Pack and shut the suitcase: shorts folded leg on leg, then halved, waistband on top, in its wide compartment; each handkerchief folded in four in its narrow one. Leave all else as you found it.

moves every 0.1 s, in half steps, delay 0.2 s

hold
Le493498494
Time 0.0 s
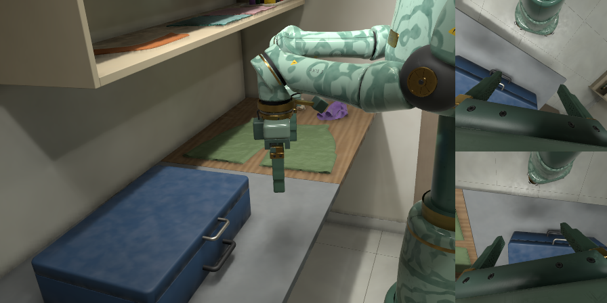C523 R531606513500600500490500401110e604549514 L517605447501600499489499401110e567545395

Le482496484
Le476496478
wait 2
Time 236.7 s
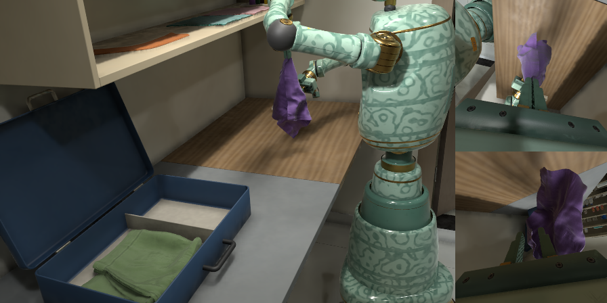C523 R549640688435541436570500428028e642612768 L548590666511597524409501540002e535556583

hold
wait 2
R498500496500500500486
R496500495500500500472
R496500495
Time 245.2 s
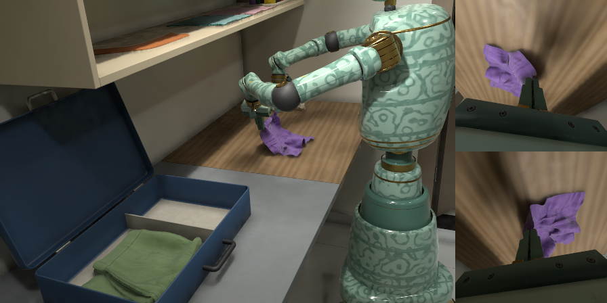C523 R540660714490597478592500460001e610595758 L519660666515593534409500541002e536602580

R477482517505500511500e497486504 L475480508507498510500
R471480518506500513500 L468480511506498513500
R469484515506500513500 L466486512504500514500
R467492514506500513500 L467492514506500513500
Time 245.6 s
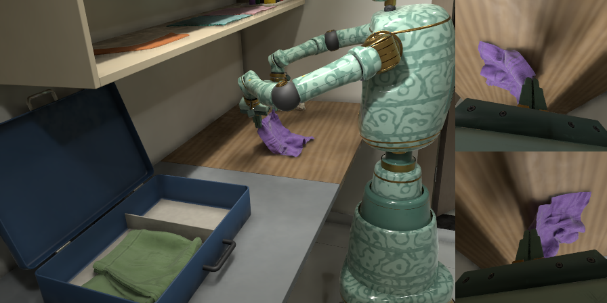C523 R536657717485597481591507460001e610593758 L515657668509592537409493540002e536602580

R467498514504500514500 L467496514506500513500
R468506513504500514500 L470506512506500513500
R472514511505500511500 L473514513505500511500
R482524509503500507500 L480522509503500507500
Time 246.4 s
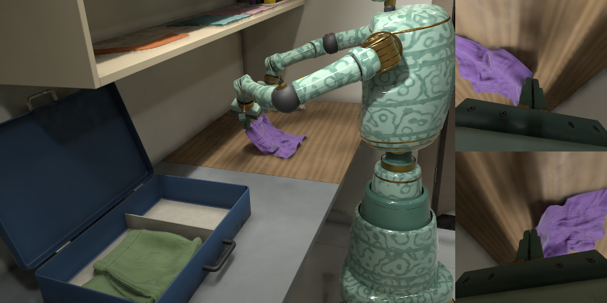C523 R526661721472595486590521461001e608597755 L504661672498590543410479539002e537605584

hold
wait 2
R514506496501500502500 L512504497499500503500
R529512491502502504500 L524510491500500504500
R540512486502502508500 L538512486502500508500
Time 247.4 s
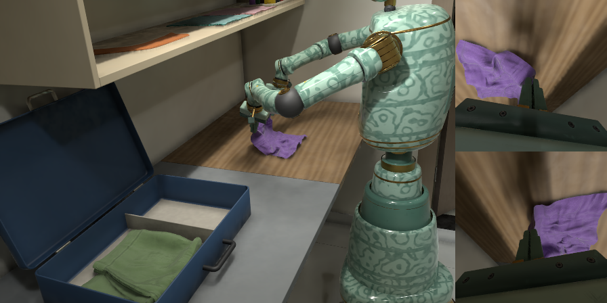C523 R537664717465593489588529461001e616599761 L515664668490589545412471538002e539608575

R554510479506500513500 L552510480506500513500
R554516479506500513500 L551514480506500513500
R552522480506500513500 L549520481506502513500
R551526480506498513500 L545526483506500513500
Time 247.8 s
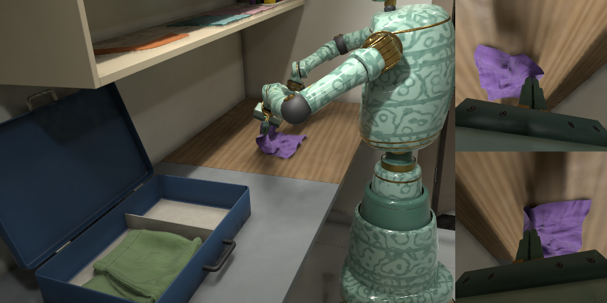C523 R547666713457590493585538462001e624602765 L524666664483586548415462537002e543611567

R548528484505498511500 L543528484506500513500
R541530485505500511500 L540530486506500513500
R536530487506500513500 L534528488505500511500
R532528489505500511500 L529526491505500511500
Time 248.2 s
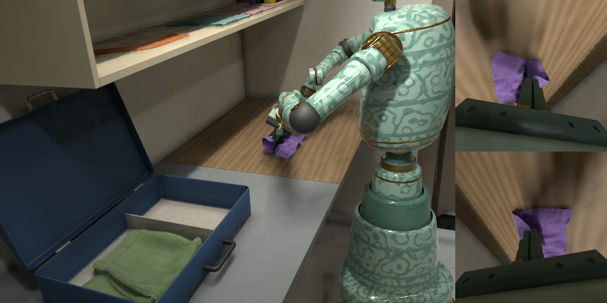C523 R557672709449586496581547464001e630608766 L534672661475582552419453535002e549616561

R526524490502500510500 L521524492502500510500
R514514493 L512514497503500505500
R504504500501500502500 L504504500
R501500502
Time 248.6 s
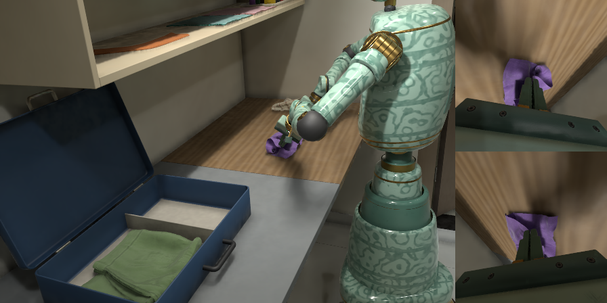C523 R562677707443582498578553465001e635614765 L538677659470579554423447534002e553621558

hold
R498496501 L499498498
R489482501499500494500e481480502 L492482497497500495500
R479464501497500488500e469464504 L485464496497502488500
R475446503494500483500 L479448499496504482500
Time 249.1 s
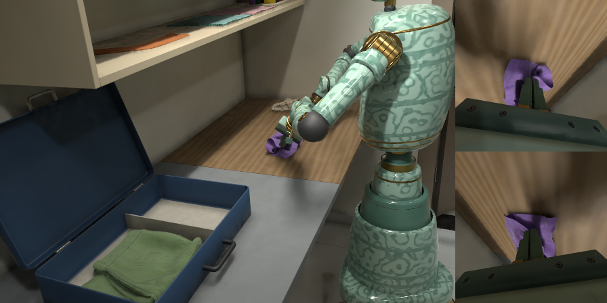C523 R562676707444583498578552465001e634612765 L538676659470579554422447534002e552620558

R480438505491500480500 L482440504496504478500
R485432505491500480500 L486432507495502476500
R489430505491500480500 L489430505495502476500
R495430503491500476500 L494430501495502476500
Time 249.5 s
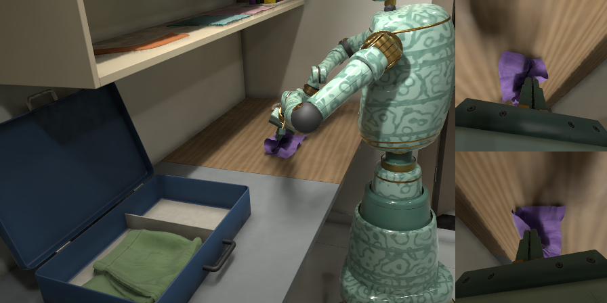C523 R557663708456590493584538463001e627601767 L534663660485584552415462537002e546610559

R499432498490500474500 L500434500494502474500
R505434496489500477500 L505436497494502474500
R507436497489500477500 L510438498494502474500
R511442495490500478500 L511444495495502476500
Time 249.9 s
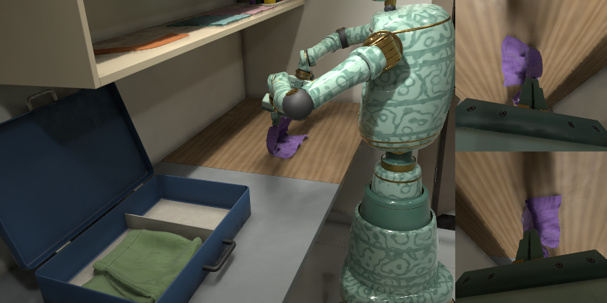C523 R557650709470595487589523461001e623590768 L533650660499587549411477539002e541600561

R513450494490500478500 L514450496495502476500
R513462494493500481500 L513460494497500479500
R509470496495498485500 L512470497499500483500
R505482497 L505484497
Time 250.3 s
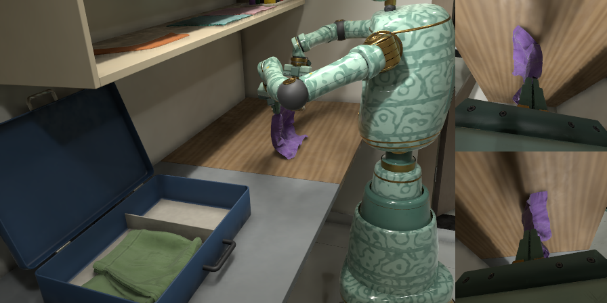C523 R559638707487597480591504460001e621583767 L535638659516588545409496541002e539594563

R504494498498500496500 L502494499500500496500
hold
hold
hold
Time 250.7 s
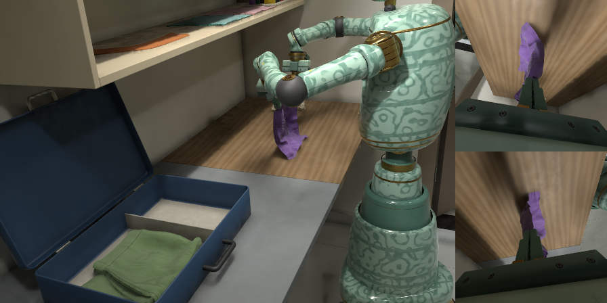C523 R560636707491597478592500460001e620581767 L536636658520587545409500540002e538593563

R500498500
R498498501 L500498500
R488496508 L488498503
R477496513499500503500 L476498509
R464500517 L463500515501500502500
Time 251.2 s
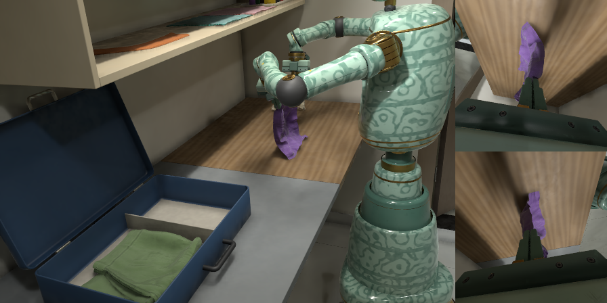C523 R559636708491597478592500460001e619581767 L535636659520587545409500541002e538593563

R455506521502502504500 L456504519503500505500
R450512521503502507500 L450510521503500507500
R449518522504500509500 L447518523504498509500
R449524522504500509500 L447524523504498509500
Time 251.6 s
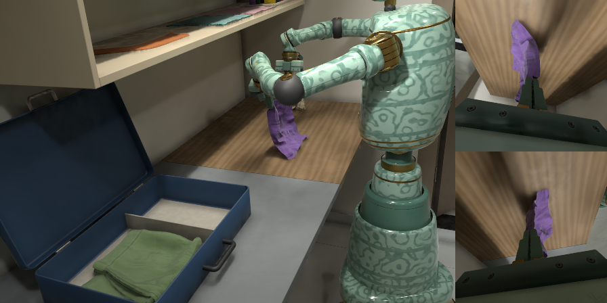C523 R550637712488597479591503459001e617583765 L526637663518587546409497541002e537594568

R449528522502500510500 L448528520504500509500
R450532521503500512500 L449532520505500511500
R452534520506500513500 L452534520506498513500
R454538520506500513500 L454536520504498514500
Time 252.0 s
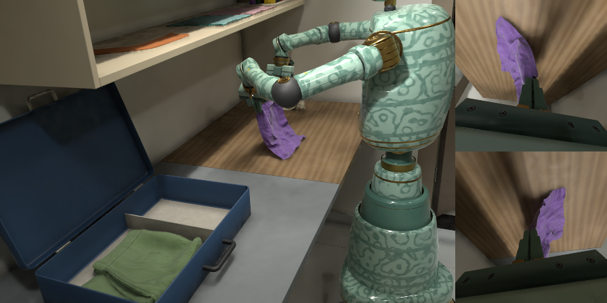C523 R538643717481596481591510460001e613587762 L515643668513586549409490541002e536598574

R456540519505500511500 L456540519503500512500
R460542519505500511500 L459542517504500509500
R465542514503500512500 L463542515504498509500
R470542512502500510500 L468542513505498511500
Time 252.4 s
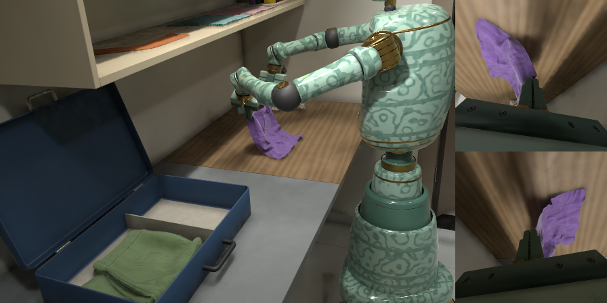C523 R529651721474595485590518461001e610593758 L505651672506585552410482540002e537603580

R477540511504500509500 L477540511505500511500
R486538507504502509500 L485538505502500508500
R495530503 L493532503501500506500
R500518500502500504500 L498518501502500504500
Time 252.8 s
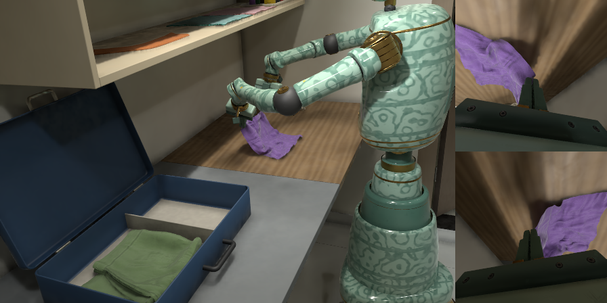C523 R523661724468594487588525461001e609599755 L499661674501584554411475539002e538608584

hold
hold
hold
hold
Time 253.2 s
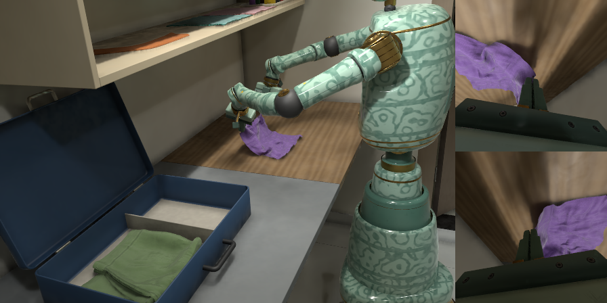C523 R523663724467594488588526461001e609600755 L499663674500584555412474539002e539609584

R514504496e506496508 L515504495501500502500
R528510489501500502500e517498516 L528508489502498504500
R541506483502500504500 L539508484503498505500
R548502480503500505500 L542502482503500505500
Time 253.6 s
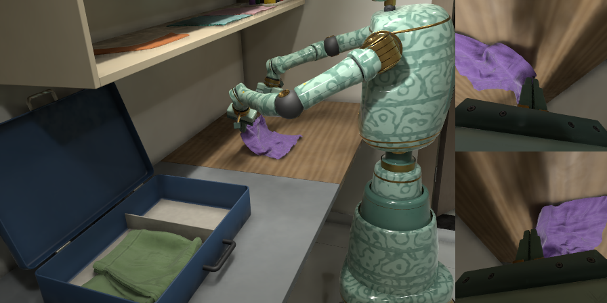C523 R527664722466593488588527461001e611600757 L503664673498583555412472538002e540610581

R550500479503500505500 L549500481503502505500e508498456
R551500478503500507500 L551498480503502507500
R553502477504500509500 L552502480504500509500
R555506476505500511500 L552506480505500511500
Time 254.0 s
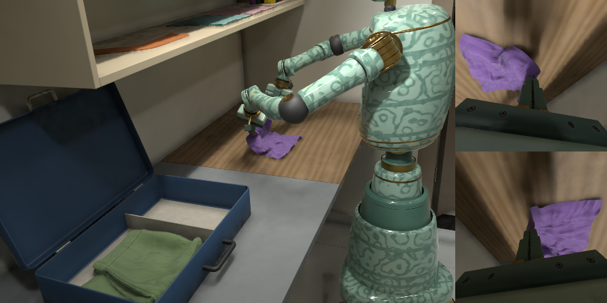C523 R536664718462592490587532462001e618600762 L512664669494582557413468538002e542611571

R555514476505500511500 L551512480505500511500
R551522478504500509500 L549520481504500509500
R548528480504500509500 L545528483505500511500
R544530481505500511500 L541530483505500511500
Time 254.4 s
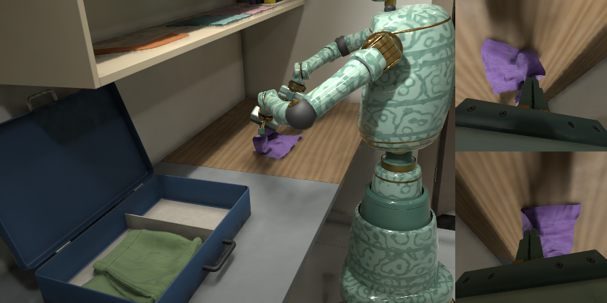C523 R549668713454589494583541463001e625604765 L523668664487579560416459536002e546614562

R541534483505498511500 L540532486505500511500
R537536485504498509500 L533534486504500509500
R530534488503500507500 L526534490503500507500
R523530492503500505500 L519530493503500505500
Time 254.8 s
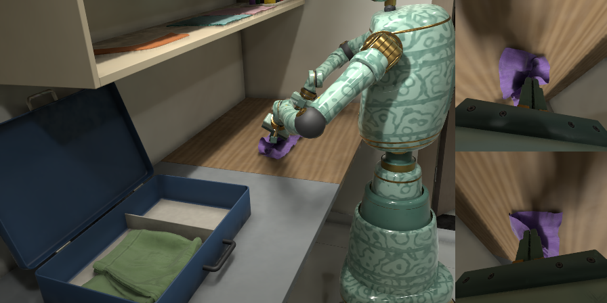C523 R556674709448585496581547465001e631611765 L530674661482576562419452535002e552619557

R513518494 L512518497
R505506497
hold
hold
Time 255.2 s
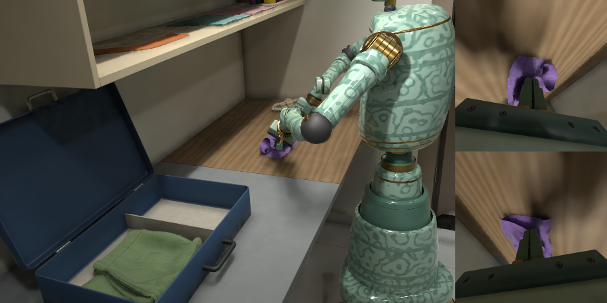C523 R559679708446584497580550465001e633614764 L533678660480575563421450534002e555622556

R503510501 L500512496500502500500
R504522500 L501524493
R504526498 L502524490
R502520499499502503500 L503518492
R502512499 L502510495
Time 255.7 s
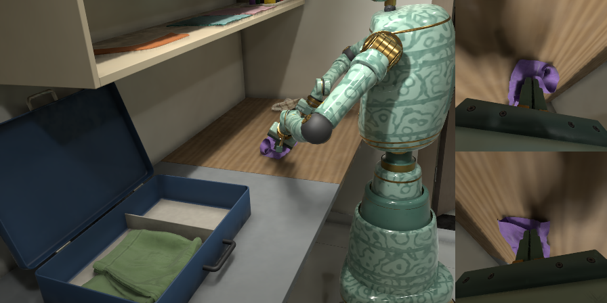C523 R560682708446584497580550465001e634616763 L533682659481575563421450535002e556622555

R503502501500500500500
hold
R500498500
hold
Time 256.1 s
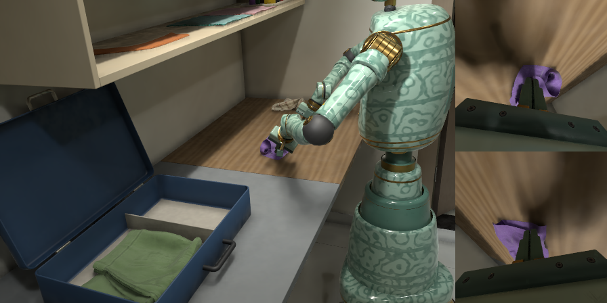C523 R560684708446584497579550465001e634617763 L533684658481575563421450535002e556623555

hold
R500500500500500500515 L500498500500500500514
hold
R499498498
R502498499501500502500 L501498497
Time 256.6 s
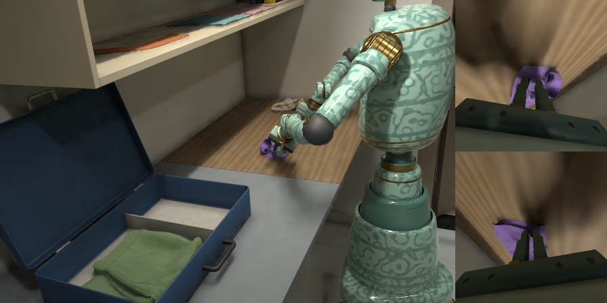C523 R560684708446584497579550465016e634617763 L533684658481575563421450535016e556623555

R513498500 L505498487
R527500501 L510498473
R535496503 L512496461
R537492504500500500504 L514492456500500500504
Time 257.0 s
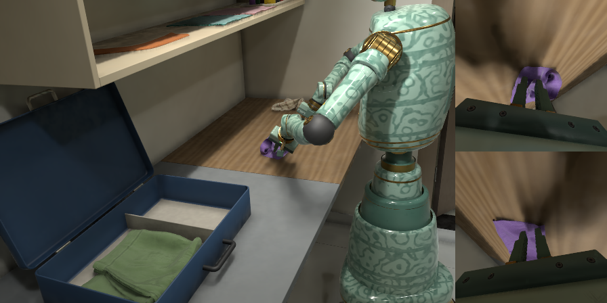C523 R563684708445584498579550465016e636617763 L534683656481575563421450535016e557621553

R537478504 L513478456
R535464503e518478518 L509466463
R523458502500506496500 L502460477491498495500
R509458500500512491500 L498460492484494490500
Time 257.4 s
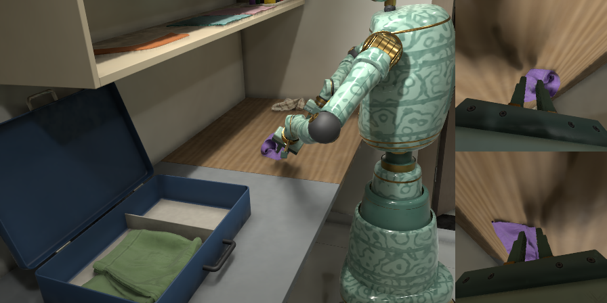C523 R571678709445584498579550465020e642614767 L537678646481576563421450535020e559616544

R502458499499514489500 L497460499481494487500
R501458497497514488500 L498458501481494487500
R497458493496520486500 L494456510476494487500
R490456489494524483500 L487456519472494487500
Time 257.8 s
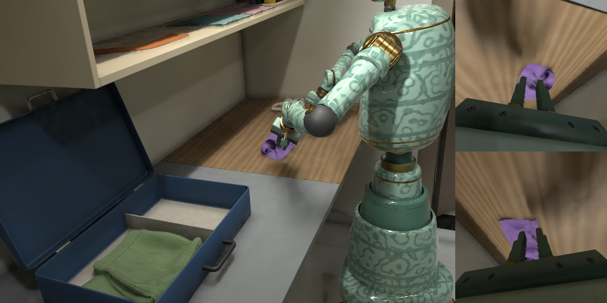C523 R572669708452588502578543455020e638611768 L536669645485585550415463537020e554611546

R487454486493524481500 L485456525470494488500
R487456486493524481500 L487456524473494489500
R493472490495514489500 L493470514481496493500
R500488496498504496500
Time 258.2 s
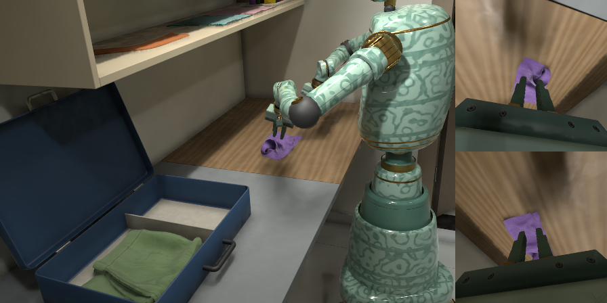C523 R569661706463593505574532441020e628607765 L533661650490594533411477539020e544607560

hold
R502500499 L500500500
hold
hold
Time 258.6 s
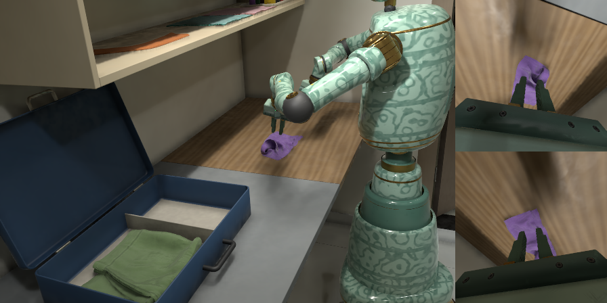C523 R569659706465594505574530440020e627606765 L533659651491595530411479540020e543606562

hold
hold
R500500500
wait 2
R502500499
R498502496496508502516 L496500502501500497530
R494504487494520505500 L492500506502500495500
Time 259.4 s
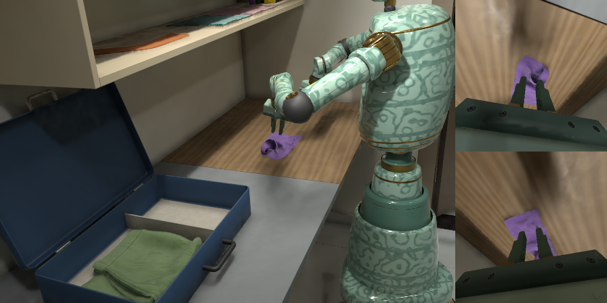C523 R569660706465594505574530440020e627606765 L533659651491595530411479540020e543606562

R490504483491526509500 L487502510502500495500
R489504481491528509500 L485502511504502494500
R489504481491530509500 L485500511503502492500
R490504483491530509500 L485502511503500492500
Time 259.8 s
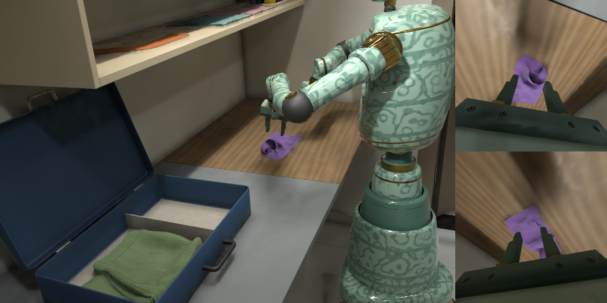C523 R567661702461592506558530424036e625609763 L530660653496595532410483540050e542607563

R489504481489530510500 L485502511502500495500
R490504483489530510500 L485502511502500495500
R491504480489528510500 L485500511503500492500
R490506483490528507500 L485502511503500492500
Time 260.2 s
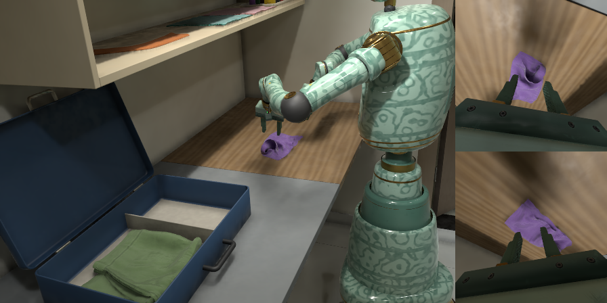C523 R565662699456590507540527412036e623613759 L527661655500594533409486540050e541607566

R490506483491530509500 L485502511504500494510
R490506483491530509500 L486504513504500494500
R490506478491528509500 L488506512504502494500
R486512476489528510500 L488506512501502493500
